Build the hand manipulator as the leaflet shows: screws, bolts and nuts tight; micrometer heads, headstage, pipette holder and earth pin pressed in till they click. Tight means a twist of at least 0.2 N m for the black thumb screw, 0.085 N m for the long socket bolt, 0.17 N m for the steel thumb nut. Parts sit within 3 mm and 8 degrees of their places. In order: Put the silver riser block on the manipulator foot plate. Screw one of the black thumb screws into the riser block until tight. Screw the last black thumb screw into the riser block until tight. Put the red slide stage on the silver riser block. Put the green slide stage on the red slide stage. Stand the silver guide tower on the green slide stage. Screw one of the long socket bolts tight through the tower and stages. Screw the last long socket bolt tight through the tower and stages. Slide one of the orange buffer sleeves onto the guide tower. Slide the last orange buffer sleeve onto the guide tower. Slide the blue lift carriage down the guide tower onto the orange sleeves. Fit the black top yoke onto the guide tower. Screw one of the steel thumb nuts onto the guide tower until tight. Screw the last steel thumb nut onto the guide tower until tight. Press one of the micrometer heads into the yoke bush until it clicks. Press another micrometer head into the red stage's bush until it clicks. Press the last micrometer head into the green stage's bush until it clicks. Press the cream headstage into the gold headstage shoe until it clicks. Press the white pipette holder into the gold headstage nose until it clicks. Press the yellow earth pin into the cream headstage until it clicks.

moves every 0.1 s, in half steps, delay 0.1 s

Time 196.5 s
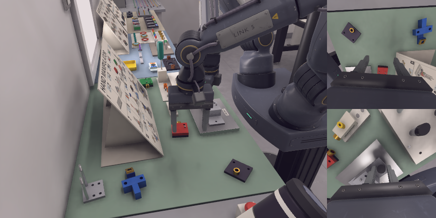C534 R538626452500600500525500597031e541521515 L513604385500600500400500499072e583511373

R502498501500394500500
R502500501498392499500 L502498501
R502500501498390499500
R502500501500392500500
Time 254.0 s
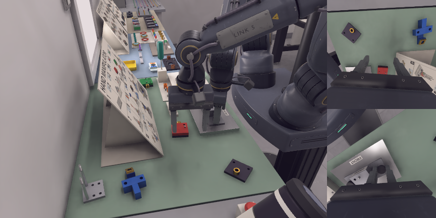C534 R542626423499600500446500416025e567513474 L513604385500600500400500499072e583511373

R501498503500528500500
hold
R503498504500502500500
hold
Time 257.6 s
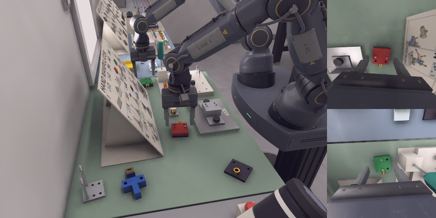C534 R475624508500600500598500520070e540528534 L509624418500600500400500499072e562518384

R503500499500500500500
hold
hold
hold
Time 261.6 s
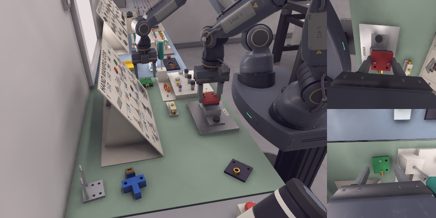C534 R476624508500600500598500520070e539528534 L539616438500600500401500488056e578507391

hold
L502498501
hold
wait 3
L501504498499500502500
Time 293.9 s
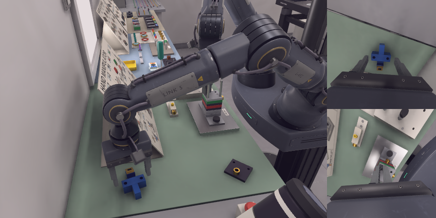C534 R535608442500600501593499537009e552512507 L473624361500600500406500465076e547540373

R502498501501608503500
R502498501501604503500
R502498501499606502500
R502498501499606502500
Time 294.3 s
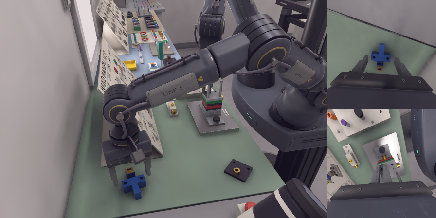C534 R535608442500600501595500469009e558509504 L473624361500600500406500465076e547540373

R502498501500606500500e517492488
R502496501500604500500
R502496501499606502500
R502496501501608503500
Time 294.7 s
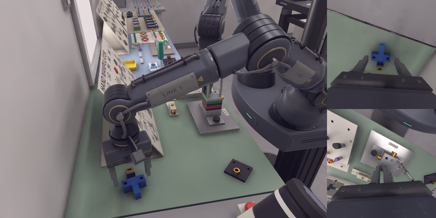C534 R535608442501600501546501411009e562507501 L473624361500600500406500465076e547540373

R502496501501606503500
R502496501499604502500
R502496501499600502500
R502496501499562502500
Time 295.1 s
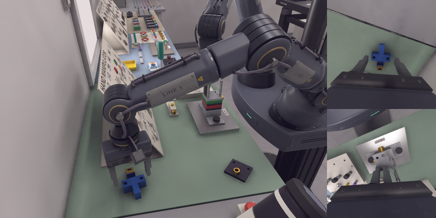C534 R535608442500600501462501408009e567505497 L473624361500600500406500465076e547540373

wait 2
R502496501500500500500
hold
R502496501500500500510
R502496501500500500508
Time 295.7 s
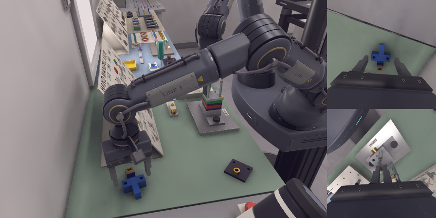C534 R535608442500600501452501412009e568505496 L473624361500600500406500465076e547540373

hold
hold
hold
hold
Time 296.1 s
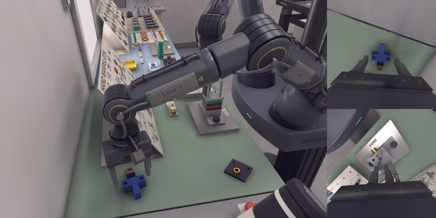C534 R535608441500600501452501412017e568505496 L474624361500600500406500465076e547540373

R501500503500492500500
R501500503500454500500
R501500503500414500500
R501500503499394497500
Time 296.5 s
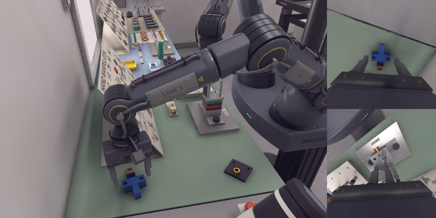C534 R535608441500600501494501400017e566505498 L473624361500600500406500465076e547540373

R504500502499388497500
R502498501501390498500
R504498502500386500500
R501500503498390499500
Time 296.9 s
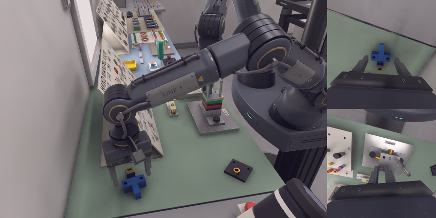C534 R535608441500600501561501421017e561507502 L473624361500600500406500465076e547540373

R501500503501390498500
R502500501501390498500
R502498501501388498500
R501498503498388499500
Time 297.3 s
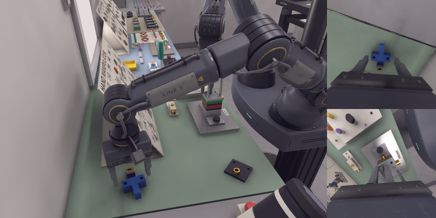C534 R535608441500600502600500492017e555510505 L473624361500600500406500465076e547540373

R501500503498390499500e468518520
R504500502501388498500
R502500501501388498500
R502498501500388500500
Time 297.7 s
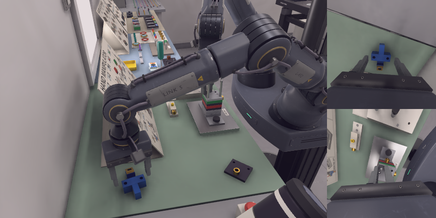C534 R535608441500600502566498575017e549514509 L473624361500600500406500465076e547540373

R502500501498390499500
R502500501499390497500
R501500503501396498500
R501498503500434500500
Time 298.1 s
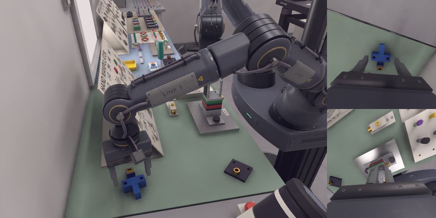C534 R535608442500600502504498600017e544518512 L473624361500600500406500465076e547540373

R502498501500474500500
hold
R502500501500500500483
hold
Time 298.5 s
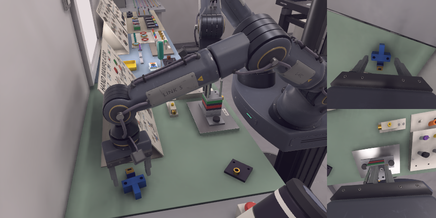C534 R535608441500600502492498600017e543519512 L473624361500600500406500465076e547540373

hold
hold
hold
hold
R502498501500508500500
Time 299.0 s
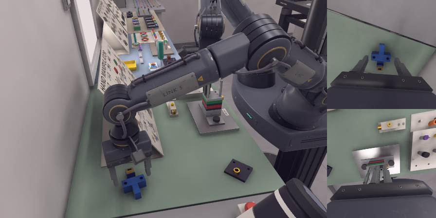C534 R535608442500600502492498600009e543519512 L473624361500600500406500465076e547540373

R502498501499544502500
R502498501499584502500
R502498501499602502500
R502498501499606502500
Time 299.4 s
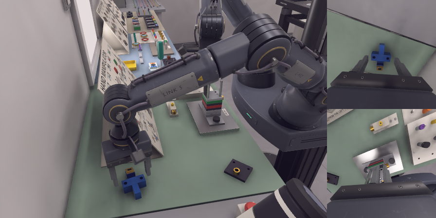C534 R535608442500600501533499594009e547516510 L473624361500600500406500465076e547540373

R502498501501604503500
R502498501502604501500
R502498501500604500500
R502498501499604502500
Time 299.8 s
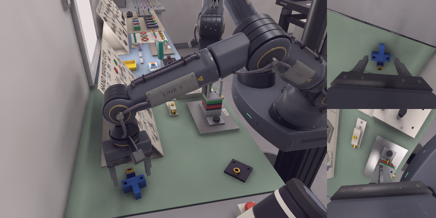C534 R535608442501600502590499543009e552512507 L473624361500600500406500465076e547540373

R502498501499604502500
R502498501501606503500e519490487
R502498501501606503500
R502498501499606502500
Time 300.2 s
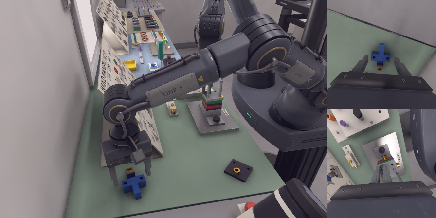C534 R535608442500600502595500468009e557509504 L473624361500600500406500465076e547540373

R502498501499608502500
R502498501501608503500
R502498501501608503500
R502498501499606502500
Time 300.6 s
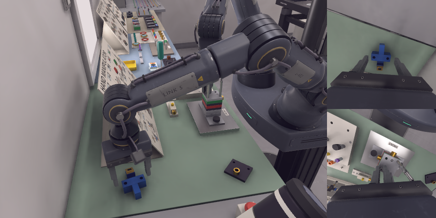C534 R535608442500600502534501406009e562507500 L473624361500600500406500465076e547540373

R502498501499604502500
R502498501499606502500
R501498503501608503500
R501498503501608503500
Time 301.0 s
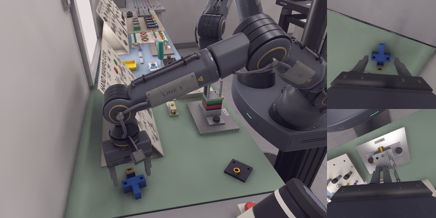C534 R535608442500600501468501405009e567505497 L473624361500600500406500465076e547540373

R501498503501608503500
R501498503499606502500
R501498503499604502500
R501498503501606503500
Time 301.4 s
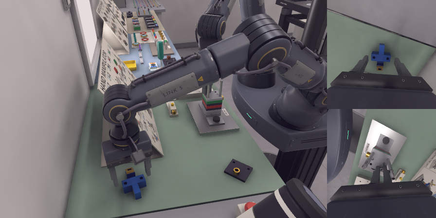C534 R535608441500600501410501456009e573504492 L473624361500600500406500465076e547540373

R501498503501606503500
R501496503501598503500
R501496503499564502500
hold
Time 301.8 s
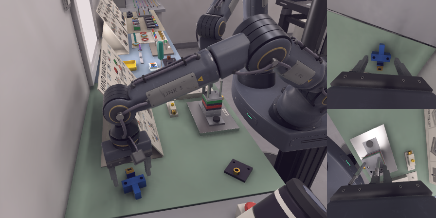C534 R535608441500600502404500528009e577504488 L473624361500600500406500465076e547540373

hold
hold
R501496503500500500510
R501496503500500500508
hold
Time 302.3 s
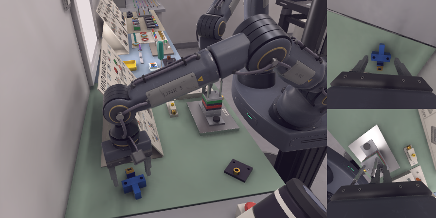C534 R535608441500600501405500532014e578504488 L473624361500600500406500465076e547540373

hold
R502500501500476500500
R502500501500434500500
R502500501500406500500
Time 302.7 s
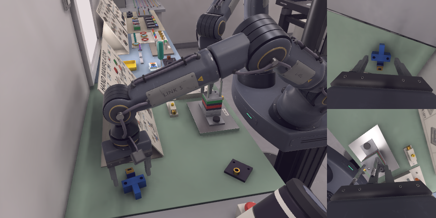C534 R535608441500600501402500519017e576504489 L474624361500600500406500465076e547540373

R504500502501396498500
R504500502501394498500e466506526
R501498503499392497500
R501498503499392497500
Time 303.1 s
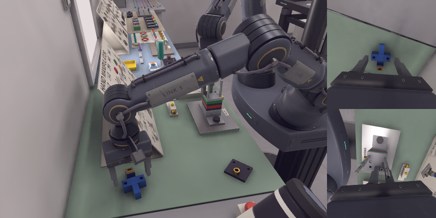C534 R535608442500600501422501437017e570505495 L473624361500600500406500465076e547540373

R502498501500396500500
R502500501500396500500
R501500503499394497500
R501500503499392497500
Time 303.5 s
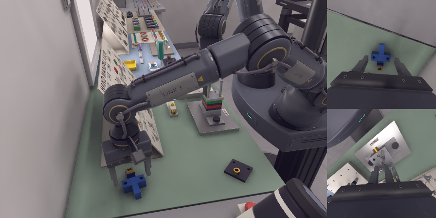C534 R535608441500600501479501402017e565506499 L474624361500600500406500465076e547540373

R502500501501392498500
R504500502501394498500
R502498501501394498500
R501498503498396499500
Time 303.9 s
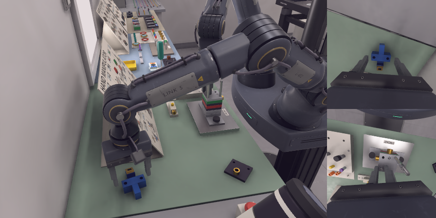C534 R535608441500600502555501417017e560508502 L473624361500600500406500465076e547540373

R501500503498394499500
R503500504500394500500
R504500502501396498500
R502498501501396498500
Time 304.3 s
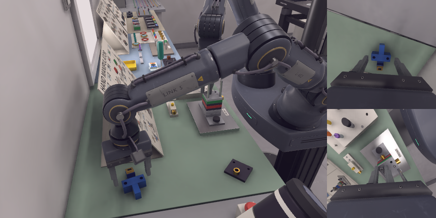C534 R535609442500600501599500489017e555510506 L473624361500600500406500465076e547540373

R500498500499394497500
R502500501498394499500
R502500501498394499500
R501500503500396500500
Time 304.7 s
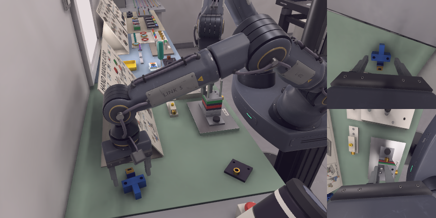C534 R535609441500600501583499555017e550514509 L473624361500600500406500465076e547540373

R501500503501394498500
R502498501501394498500
R502498501500394500500
R502500501498416499500
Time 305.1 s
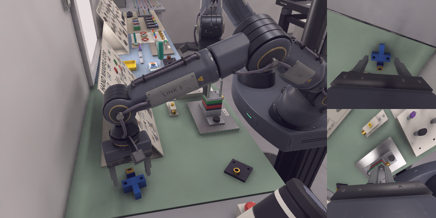C534 R535608441500600502511498599017e544518511 L473624361500600500406500465076e547540373

R501500503500458500500e482514509
R501500503500488500500
hold
R504498502500502500483
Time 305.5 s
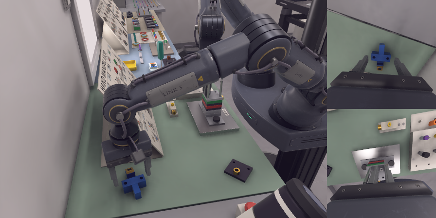C534 R535609442500600502492498600017e542519513 L473624361500600500406500465076e547540373

hold
hold
hold
hold
hold
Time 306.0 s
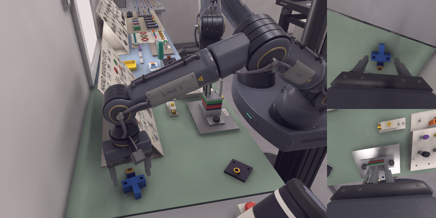C534 R535608442500600502493498600015e542519512 L473624361500600500406500465076e547540373

hold
hold
R501500503500522500500
R502500501500564500500
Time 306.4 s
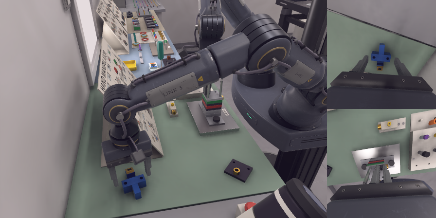C534 R535608442500600502498498600008e543519512 L473624361500600500406500465076e547540373

R502500501499596502500
R501500503501606503500
R501500503501604503500
R501500503501608503500
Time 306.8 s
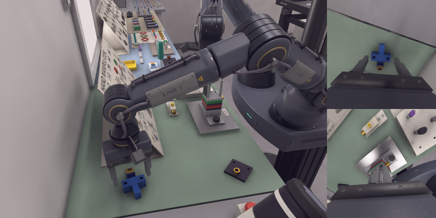C534 R535608441500600501566499575008e548514510 L474624361500600500406500465076e547540373

R501500503501608503500
R501500503500606500500
R501500503500606500500
R501500503501604503500
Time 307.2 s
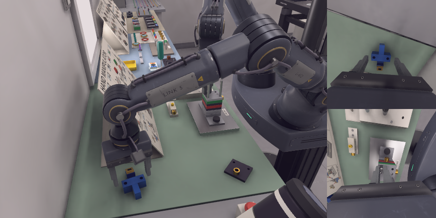C534 R535609441501600501600499505008e554511506 L473624361500600500406500465076e547540373

R501500503501604503500
R501500503501606503500
R501498503499606502500
R501498503499608502500
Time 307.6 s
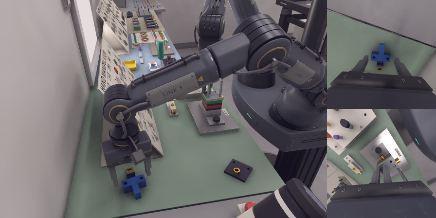C534 R535609441500600501581501441008e559508503 L473624361500600500406500465076e547540373

R502498501501606503500
R504498502502606501500
R504498502499608502500
R502498501499608502500
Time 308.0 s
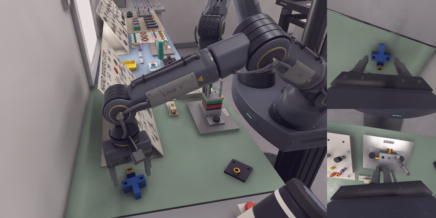C534 R535609442500600501506501400008e564506499 L473624361500600500406500465076e547540373

R502498501499606502500
R502498501500604500500
R502498501501606503500
R502498501501606503500
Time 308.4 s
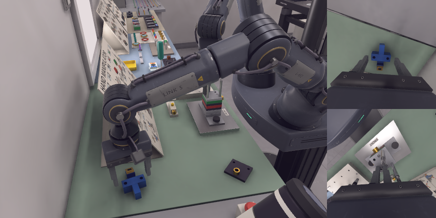C534 R535609442500600501441501419008e569505495 L473624361500600500406500465076e547540373

R502498501499608502500e518498482
R502498501499606502500
R502498501499606502500
R502498501501604503500
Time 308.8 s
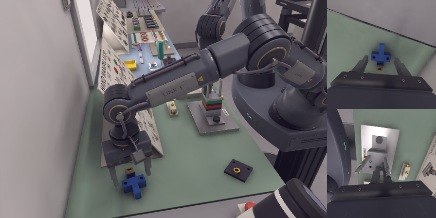C534 R535609442500600502401500485008e574504491 L473624361500600500406500465076e547540373

R502498501501582503500
R502498501499540502500
hold
hold
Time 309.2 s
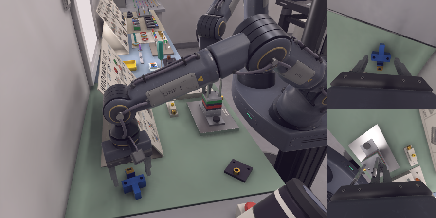C534 R535609442500600501405500531008e577504488 L473624361500600500406500465076e547540373

R502498501500500500510
R502498501500500500508
hold
hold
hold
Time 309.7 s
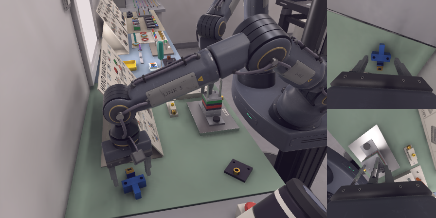C534 R535608441500600502405500532016e577504488 L474624361500600500406500465076e547540373

R501500503
R501500503500494500500
R501500503500456500500
R501498503500416500500
R501498503501398498500
